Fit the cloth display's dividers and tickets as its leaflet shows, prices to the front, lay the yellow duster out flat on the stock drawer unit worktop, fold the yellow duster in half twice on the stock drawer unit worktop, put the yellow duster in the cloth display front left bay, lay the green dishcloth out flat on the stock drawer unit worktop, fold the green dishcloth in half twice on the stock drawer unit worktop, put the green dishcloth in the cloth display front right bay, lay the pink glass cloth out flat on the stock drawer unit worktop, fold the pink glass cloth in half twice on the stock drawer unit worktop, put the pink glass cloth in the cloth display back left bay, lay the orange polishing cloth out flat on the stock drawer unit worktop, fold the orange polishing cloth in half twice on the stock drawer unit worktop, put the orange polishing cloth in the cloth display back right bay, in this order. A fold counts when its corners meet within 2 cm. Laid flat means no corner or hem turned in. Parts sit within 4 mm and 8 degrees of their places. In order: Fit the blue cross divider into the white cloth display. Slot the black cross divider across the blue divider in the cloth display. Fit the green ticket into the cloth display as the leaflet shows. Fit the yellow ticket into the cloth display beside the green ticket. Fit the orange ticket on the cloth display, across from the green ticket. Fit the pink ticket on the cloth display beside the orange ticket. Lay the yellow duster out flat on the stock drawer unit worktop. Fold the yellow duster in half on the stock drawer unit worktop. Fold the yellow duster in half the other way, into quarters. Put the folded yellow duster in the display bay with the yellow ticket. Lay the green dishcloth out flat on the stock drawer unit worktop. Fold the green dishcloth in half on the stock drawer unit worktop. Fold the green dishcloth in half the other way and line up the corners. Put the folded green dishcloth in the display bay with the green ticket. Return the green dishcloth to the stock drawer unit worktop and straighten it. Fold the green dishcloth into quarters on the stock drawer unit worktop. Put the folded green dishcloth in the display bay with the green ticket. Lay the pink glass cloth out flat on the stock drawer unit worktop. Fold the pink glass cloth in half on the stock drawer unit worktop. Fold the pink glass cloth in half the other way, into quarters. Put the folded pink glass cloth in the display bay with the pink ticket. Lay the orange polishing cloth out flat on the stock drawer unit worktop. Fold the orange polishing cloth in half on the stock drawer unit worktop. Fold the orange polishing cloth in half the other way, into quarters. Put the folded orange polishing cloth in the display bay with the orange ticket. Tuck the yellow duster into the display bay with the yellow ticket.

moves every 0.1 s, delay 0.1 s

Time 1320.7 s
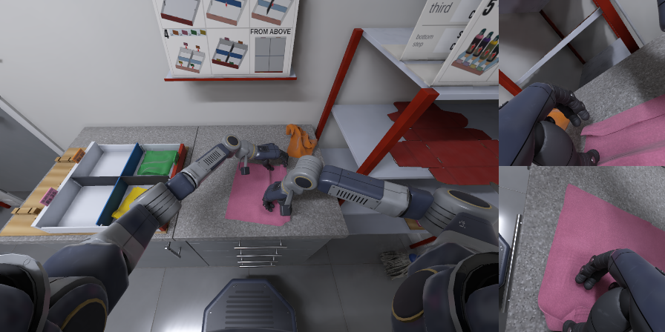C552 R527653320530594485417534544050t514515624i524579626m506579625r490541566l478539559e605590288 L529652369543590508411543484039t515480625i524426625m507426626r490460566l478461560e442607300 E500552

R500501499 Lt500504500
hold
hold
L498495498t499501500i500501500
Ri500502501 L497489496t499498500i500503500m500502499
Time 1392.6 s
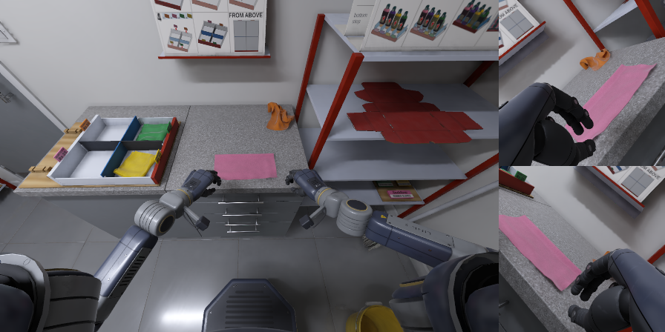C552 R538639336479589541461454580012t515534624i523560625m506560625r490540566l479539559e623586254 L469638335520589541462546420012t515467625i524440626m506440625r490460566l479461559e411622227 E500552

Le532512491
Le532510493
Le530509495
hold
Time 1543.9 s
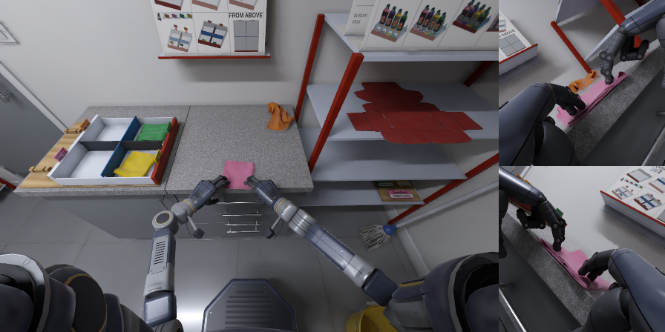C552 R504663343458576550451435558077t515501625i524593625m506594625r491541566l479539560e588625246 L471663344543573553455568443078t514499624i524406625m506406625r490460566l479461559e455633231 E500552

R500502492 L500501491m500503500
R499502492 L499501492i500504500
R499502493 L500501492m501504500
R500502494 L500502493
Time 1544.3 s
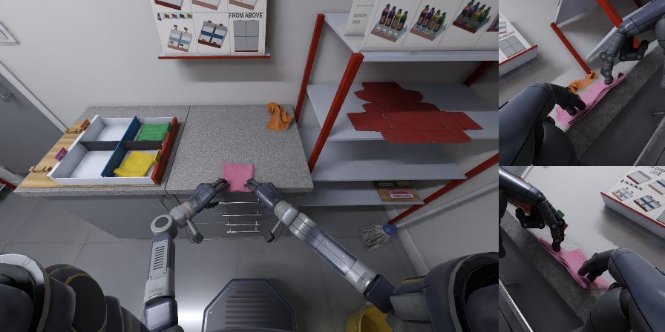C552 R504663340458576550451435558077t515501625i524593625m506593626r491541566l479539560e588625243 L471663340543573554455568443077t514499624i523407625m506407625r490460566l479461559e457632228 E500552

R500501494 L500501494
R500501496499500499500m500495499 L500501496i500504501m500504501
R500502497
R500502498
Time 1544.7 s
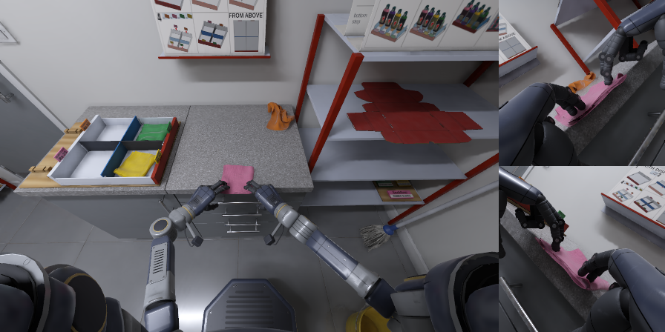C552 R504663338458576550451435558076t515501625i524592626m506592625r491541566l479539560e588625241 L471663338543573554455569443077t514499624i524407625m507407625r490460566l479461559e458632227 E500552

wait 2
Rm500497501 Lm500504500
R500500500m500498501 L500500498
R500497500 L500497498
R501494500499499499500 L499494499
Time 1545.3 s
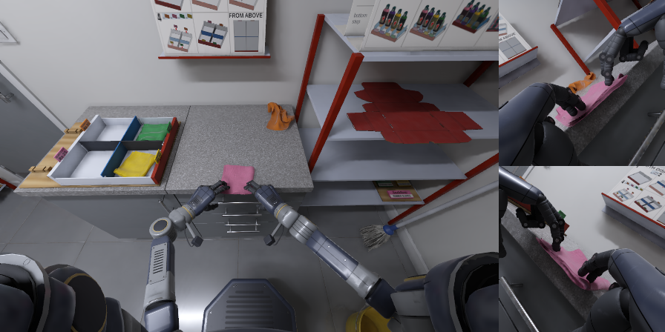C552 R504662338458576550451435558075t515501625i524592626m506591625r491541566l479539560e589625242 L471663338543573554455568443076t514499624i524408626m506408626r490460566l479461559e458632227 E500552

R501491500m500499500 L499490499499501501500i500502499
R499491503t500503500i500498500m500498500 L501490501t501498500i500498499
R497494507m500499500 L503493505t501492501i500500499m500503500r500500499l500500499
R494497509t500503500i500496500m500496500 L505497508t500496500i500504500r500499500l501500500
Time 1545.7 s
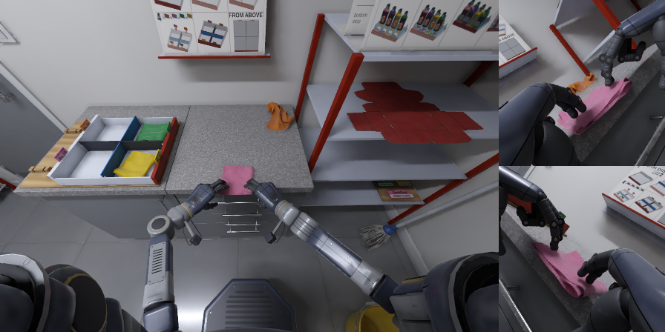C552 R504660339458577549450436558074t515501625i524591626m506589625r491541566l479539560e591624244 L471660338542574552453567443073t515499624i524410625m506411626r490460566l479461559e458632226 E500552

R494498510t500503500i500496500m500497500 L505499510t500497500i500503500m500501499r500499500
R495499508t500503500i500496500m500496500 L504499509t500493500i500505500m500504499r500500499l500500499
R496499506500500500500t500503500i500497500 L503498506t500499500i500501500m500501500r500501500l500500501
R498499503t500503500 L502498503t500493500i500505500m500505500r500500499l500500499
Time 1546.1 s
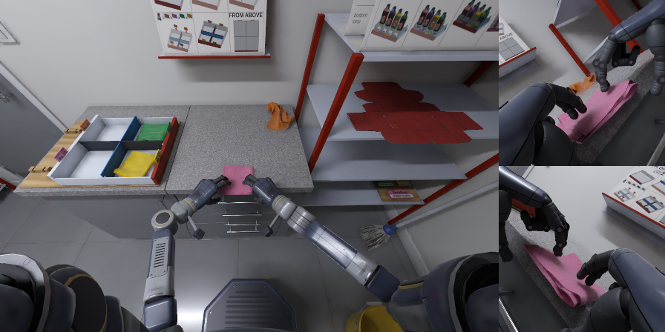C552 R501659343458577548450436558065t515506625i524586626m506585626r491541566l479539560e590624250 L474659343543574552453567443061t515491625i524414625m506415625r490460565l479461559e455633229 E500552

Rt500500499i500501500 Lt500500499i500501500m500500501r500500501l500500501
R500499499t500504500i500498500m500497500l500500499
Rt500502500i500499500m500500499l500500499 Lt500502500m500498500
Rt500506500i500497500m500498499
Rt499500500i500501500m500502500l500500501
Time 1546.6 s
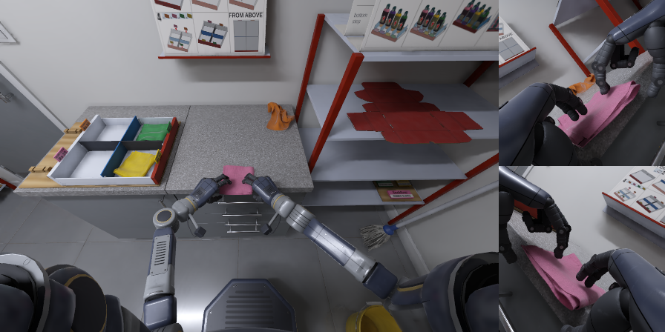C552 R501659344458577548450436558059t515510625i524584626m506583625r491541566l479539559e590624250 L474659343543574552453567443060t515490624i524416625m506416626r490460566l479461560e455633230 E500552

Rt500499500i500501500l500500501
hold
L499500499
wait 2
L500499499
Rt500501500 Lt500499500i500501500
R498500502t500505500i500498500m500497500l500500499 L501499502m500501500
R497501506t500502500m500498500l501500500 L501499506
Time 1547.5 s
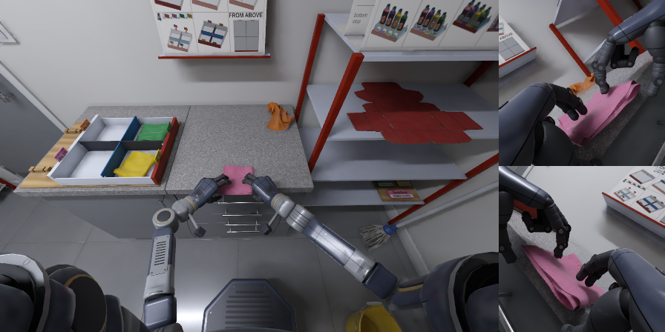C552 R501659344458577548450436558060t515510625i524584626m506584625r491541566l479539560e589624251 L474659344542574552453567443059t515490624i524416625m506415625r490460566l479461560e454633230 E500552

R497501507t500505500i500498500m500497500 L501499507t500494500i500503500m500503500r500500499l500500499
R498499505t500502500i500497500m500497500 L501499506t500497500i500504500m500503500r499500500l501500500
R499498501t500504500i500495500m500495500 L501498501t500495500i500505500m500505500
R498496497t500504500i500492500m500495500 L502497497t500496500i500505500m500509500
